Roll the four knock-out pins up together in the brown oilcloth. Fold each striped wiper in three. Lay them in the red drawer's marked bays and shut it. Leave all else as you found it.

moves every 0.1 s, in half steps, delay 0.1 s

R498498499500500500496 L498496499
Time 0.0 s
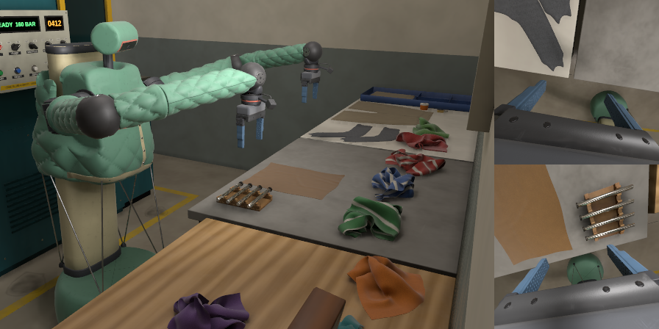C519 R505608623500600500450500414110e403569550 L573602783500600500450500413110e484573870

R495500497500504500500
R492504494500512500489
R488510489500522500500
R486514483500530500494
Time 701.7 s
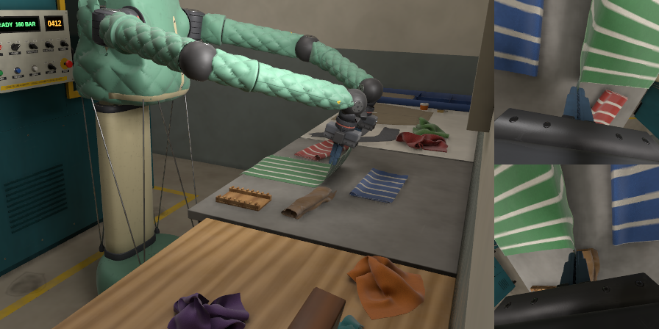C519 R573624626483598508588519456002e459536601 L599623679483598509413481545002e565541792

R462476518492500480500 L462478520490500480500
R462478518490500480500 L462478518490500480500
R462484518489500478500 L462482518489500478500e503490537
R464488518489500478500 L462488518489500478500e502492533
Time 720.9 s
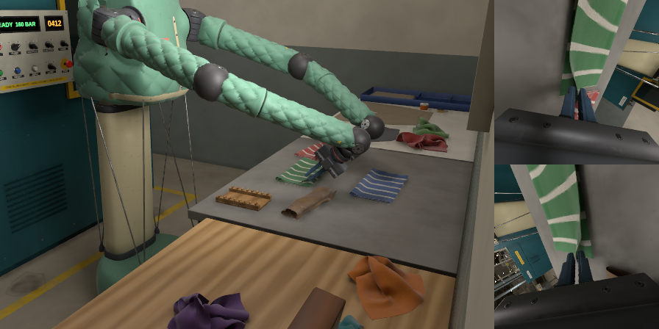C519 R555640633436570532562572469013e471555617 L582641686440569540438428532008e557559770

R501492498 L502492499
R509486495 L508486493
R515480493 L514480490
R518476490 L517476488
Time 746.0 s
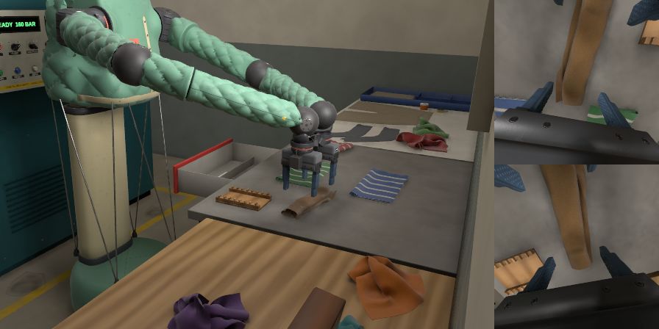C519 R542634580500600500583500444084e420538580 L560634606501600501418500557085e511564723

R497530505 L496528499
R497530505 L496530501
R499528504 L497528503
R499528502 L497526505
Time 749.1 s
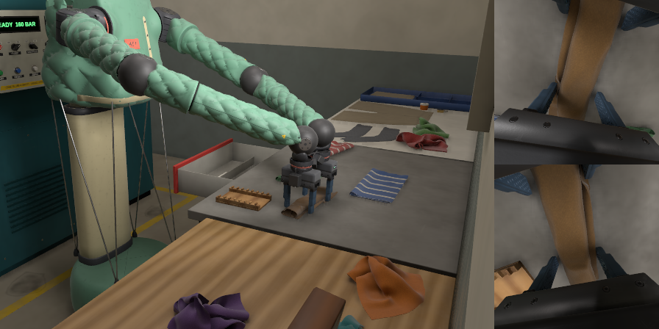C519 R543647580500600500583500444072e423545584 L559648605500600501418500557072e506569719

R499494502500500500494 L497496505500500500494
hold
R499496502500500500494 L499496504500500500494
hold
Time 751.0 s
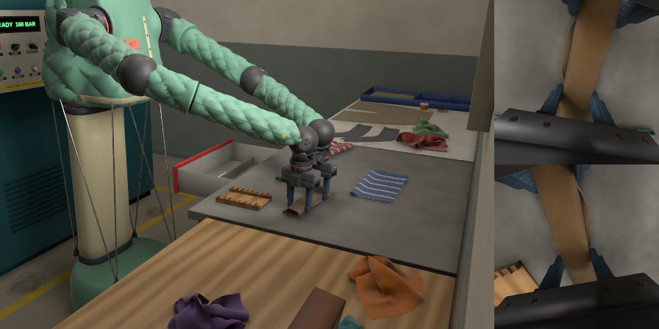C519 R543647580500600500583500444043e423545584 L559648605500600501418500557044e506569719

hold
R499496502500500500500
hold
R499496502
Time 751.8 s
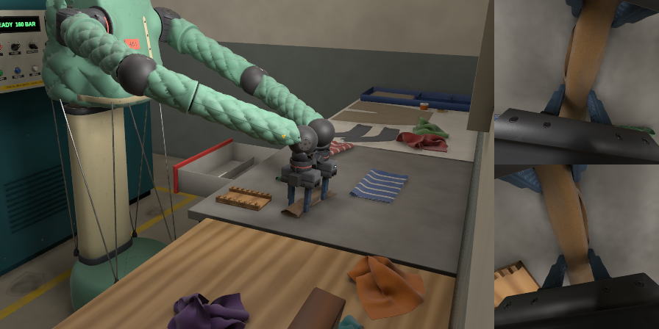C519 R542647580500600500583500444041e423545583 L559647605500600501418500557037e506569720

hold
R499496502500500500494 L499496504500500500495
hold
R499496502498500501494 L499496502500498500494
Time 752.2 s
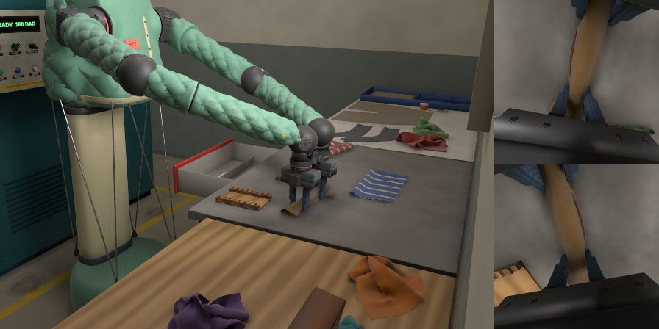C519 R542647580500600501583500444030e423545583 L559647605500600501418500557028e506569719

R499496502
R499498502500500500494
L499496502498500499500
R497498503500500500494 L499496502498500499494
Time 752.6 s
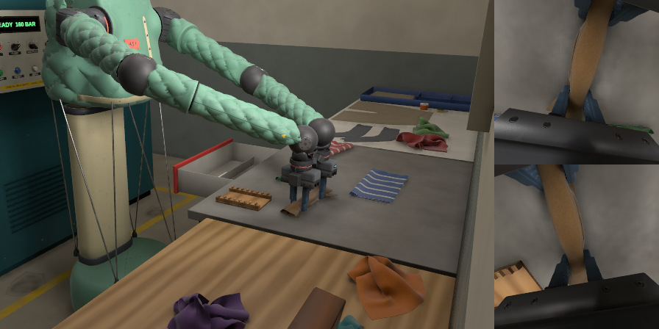C519 R542647580500600500582500443026e423545583 L559647605500600501417500556027e506569720

hold
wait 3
L499496502
hold
hold
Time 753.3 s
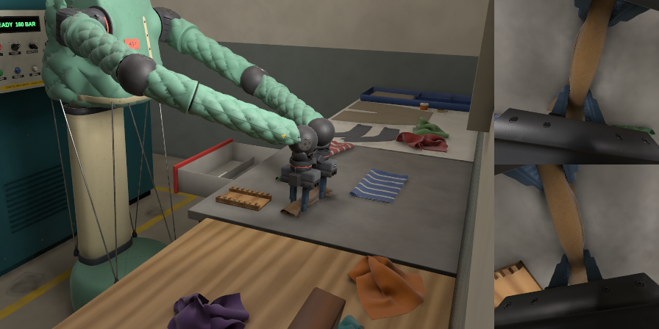C519 R542647580500600500582500443026e423545583 L559647605500600500418500557027e507569720

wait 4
R497494503 L497492503
R497488503 L497488503
R497484503 L499482502
R497478503 L499476502
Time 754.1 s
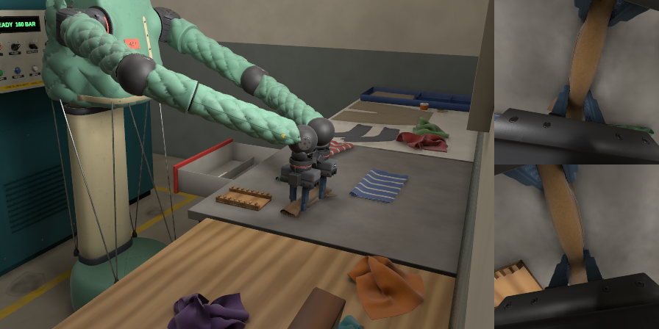C519 R542646580500600500582500443026e422544583 L559646605500600500418500557027e507569720

R497476503 L497474503
R497474503 L495474506498500501504
R497476505498498501494 L495478506500500500504
R497478503 L497478505
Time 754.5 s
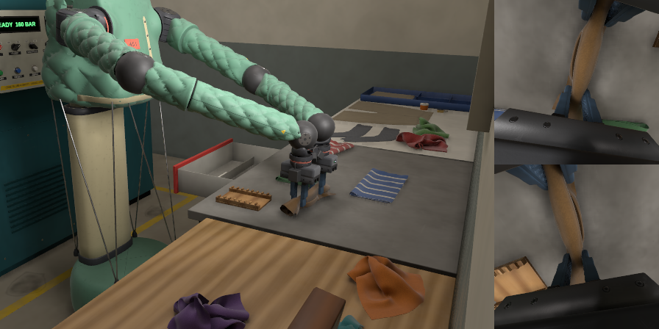C519 R542643580500600500582500443021e421543582 L559643605500600500417501556021e508568722

R497478503500500500494 L497476503500500500495
R495476504500500500494 L496476507
R495468510 L495470510500500500497
R495472510500500500497e514498510 L495472510
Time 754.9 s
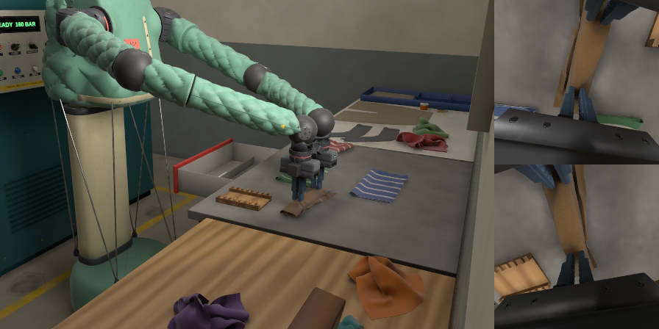C519 R541639581500600500583500444009e420540580 L559638605501600500417500556004e511567724

R498482507 L495482506498500501497
R497494505500500500497
hold
hold
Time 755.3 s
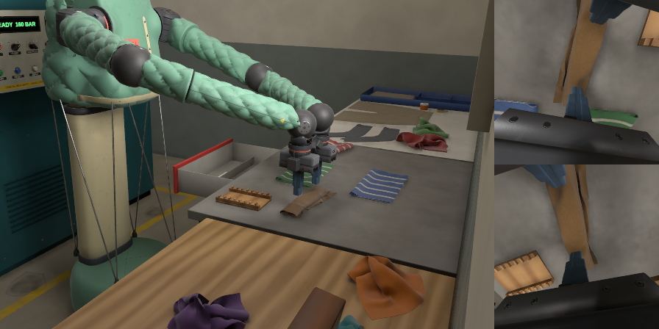C519 R541636582500600500583500444000e420538580 L558636606500600499417501556000e511567725

R499496502
R497496503500500500511 L497496505500500500512
R496496499 L501496510
R494496494500500500530 L505496515500500500533
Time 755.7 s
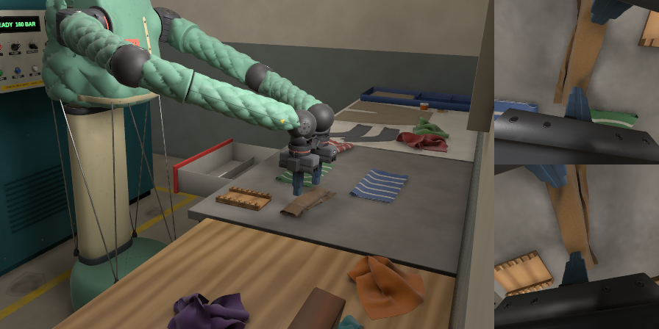C519 R541636582500600500583500444000e419538580 L558636606500600499417501556010e512567726

R491496486 L510496520500498500500
R490496482500498500519 L513498523500498500522
R489498478 L516498524
R489498478498498501519 L516496524500498500522
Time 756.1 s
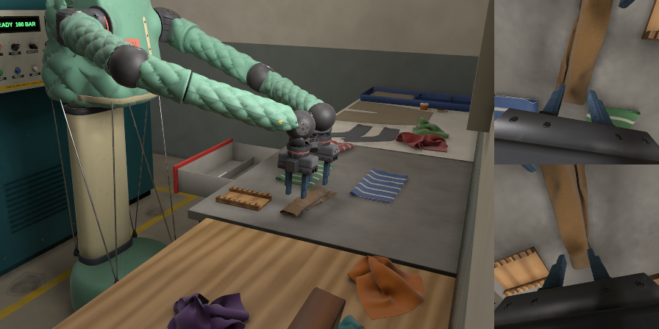C519 R539636578500600501583500445049e417539579 L561636610500600500417501556055e514567729

R489496478 L516496526
R489496478500498500508 L516498526500498500509
R490496482 L513498523
R493498490 L507496515
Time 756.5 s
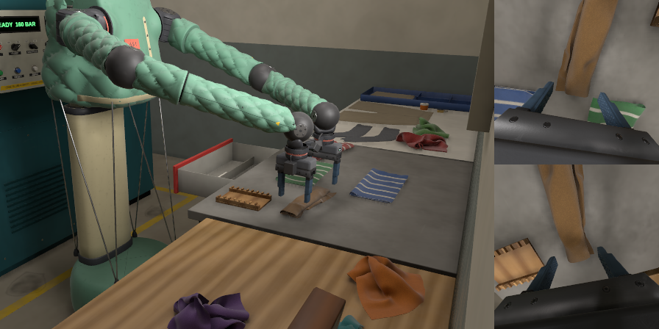C519 R537636573500600500584500445076e415539577 L564636614500600500416500555085e515568733

R496496495 L503496510
hold
hold
hold
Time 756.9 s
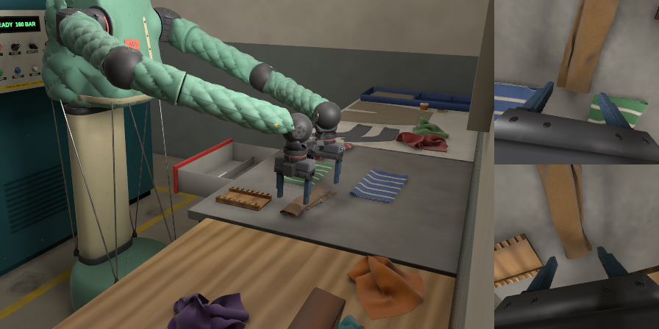C519 R537636572500600500584500445076e415540577 L565636615500600500416500555085e516568733

hold
hold
L499496504
L499494504
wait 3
R499508502 L499508502
R499520502e526524523 L499522502
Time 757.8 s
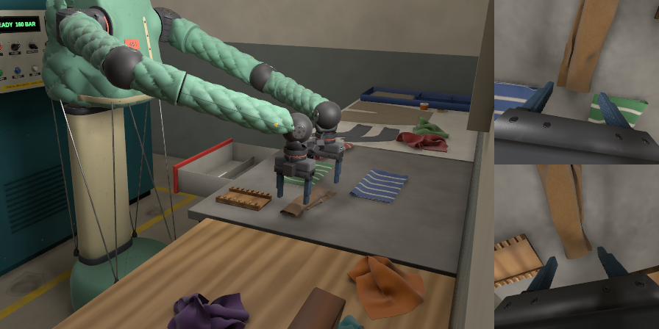C519 R537636572500600500584500445076e415540577 L565636616500600500416500555085e516568734

R499528502e529528525 L499528502
R501526502e527528525 L499528502
R499526502 L499526502
R498522501 L499522502
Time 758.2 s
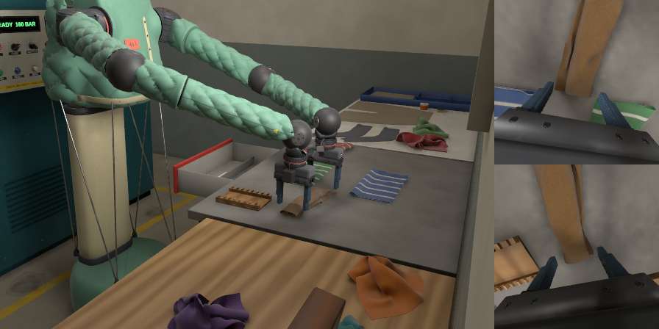C519 R537642572500600501584500445076e416542578 L566642615500600500416500555085e514570732

R496516501 L499512502
hold
L497496503
hold
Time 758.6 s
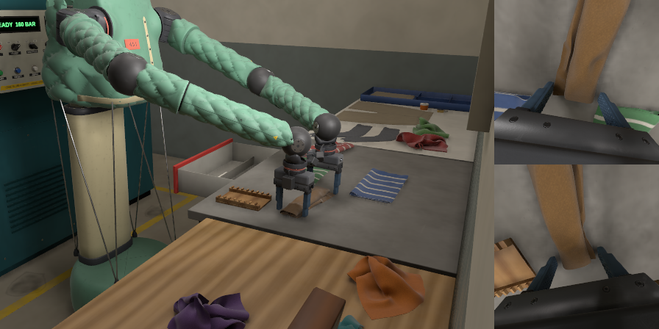C519 R537646572500600501584501445076e417544579 L566645615500600500416500555085e513571731

hold
L499498502
R499500502 L499500502
R499502502 L499502502
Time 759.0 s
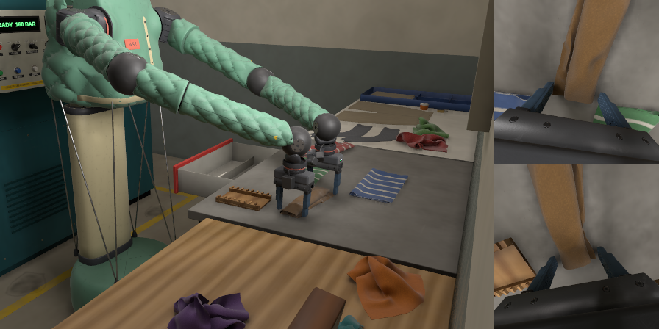C519 R537646572500600500584500445076e417544579 L566646615500600500416500555085e513572731

R499502502 L499502502
R501500502 L497502503
R499500502 L497500505
L499498504
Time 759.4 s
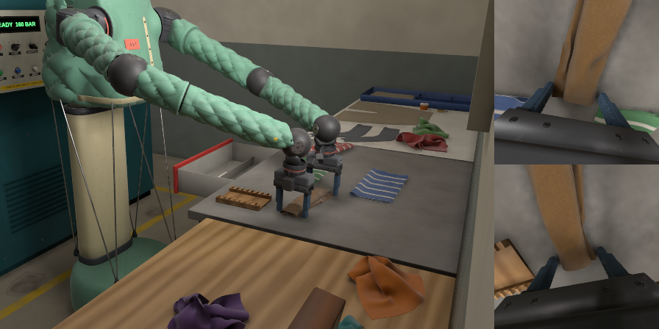C519 R537647571500600500584500445076e417545579 L565647615500600500416500555085e513572731

hold
R499496502 L499496502
hold
R499496502498500499494 L497496503500500500493
hold
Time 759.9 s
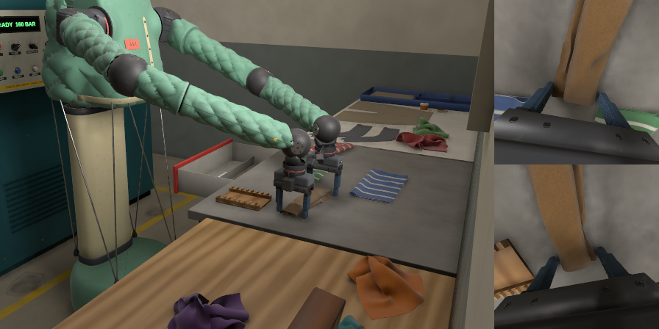C519 R537648572500600500584500445076e417545579 L566647615500600500416500555085e513572731

R499496502500500500489 L497496505500500500486
R497496505 L495496506
R497496505500500500494 L495496506500500500490
L495496504500500500490
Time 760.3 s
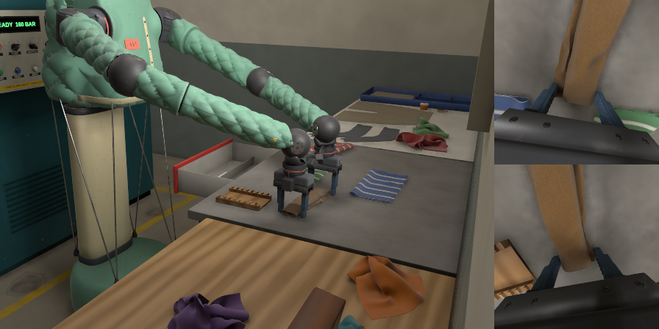C519 R536648572500600500584500445059e417545579 L565647616500600500416500555061e513572731

R497496503500500500493 L495496504498500501495
L495496506
R497496503 L495496506
hold
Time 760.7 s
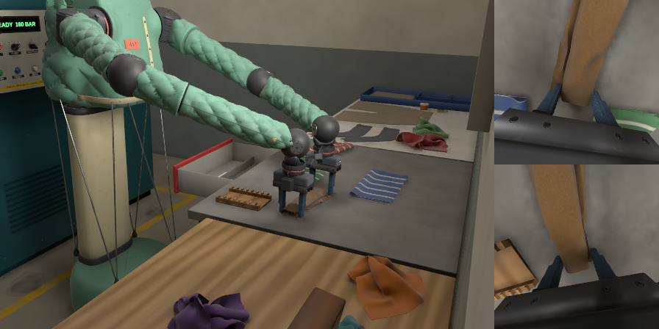C519 R536648572500600500584500445052e417545579 L565647616500600500416500555056e513573732

hold
R499496502500500500494 L499496502500500500492
hold
L497496505
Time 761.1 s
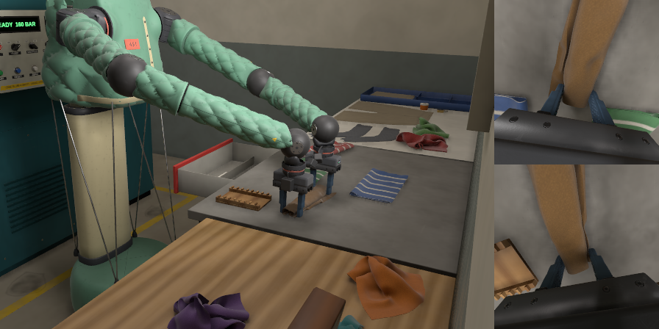C519 R536648572500600500584500445046e417545579 L564647616500600500416500555048e513573732

R497496503498500501493 L497496505500500500493
hold
L497494503
R499494502500500500493 L497494503500500500492
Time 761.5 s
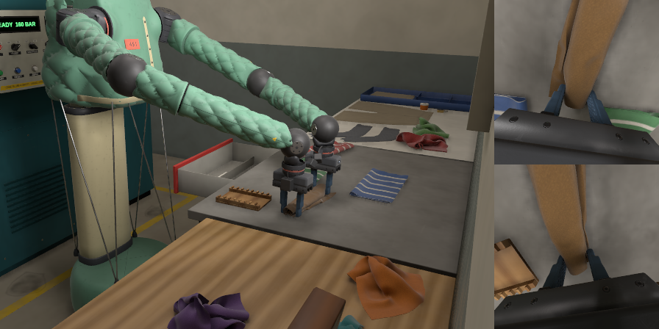C519 R536648572500600500584500445039e417545579 L564647616500600500416500555041e513573733

hold
hold
hold
R499496504500500500493 L497496503500498500494
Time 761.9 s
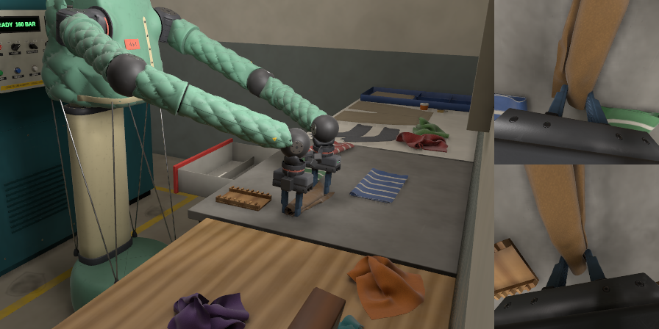C519 R536647572500600500584500445032e417545579 L564647616500600500416500555033e513573733

hold
hold
R499496502500498500493 L499496502500502500492
hold
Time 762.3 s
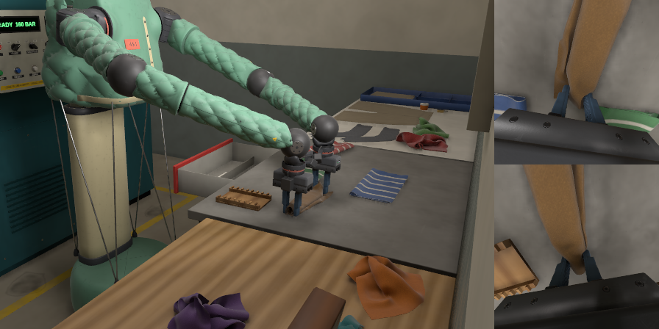C519 R536647572500600500584500446018e417545579 L564647616500600500416500554020e513573732

L497496505
R499496502500500500494 L497496505498498501492
hold
L499496502500500500500
